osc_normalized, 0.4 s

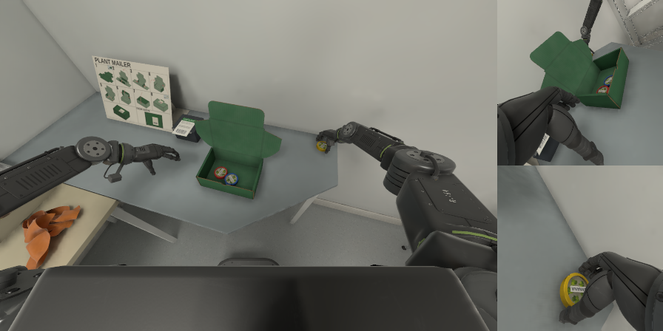R 663 -361 16, 0 0 -100, 97 25 0, 70, tips 13 -2 104, 18 81 106, 4 81 105, -11 81 102, -23 81 90. L 458 300 140, 10 -15 -98, -54 82 -18, 81, tips 12 10 103, 18 -89 104, 3 -90 105, -11 -90 102, -23 -88 86. Base. Head 0 56. Camera 125 1 637, 56 0 -83, 0 -100 0

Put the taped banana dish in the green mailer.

[0.000, 0.000, 0.000, 0.000, 0.000, 0.000, -0.52, 0.000, 0.033, 0.000, 0.000, -0.021, 0.000, 0.000, -0.032, 0.000, 0.000, -0.036, 0.000, 0.001, -0.038, 0.014, 0.000, 0.000, 0.000, 0.000, 0.000, 0.000, -0.99, 0.000, 0.000, 0.000, 0.000, 0.000, 0.000, 0.000, 0.000, 0.000, 0.000, 0.000, 0.000, 0.000, 0.000, 0.000, 0.000, 0.000, 0.000, 0.000, 0.000]
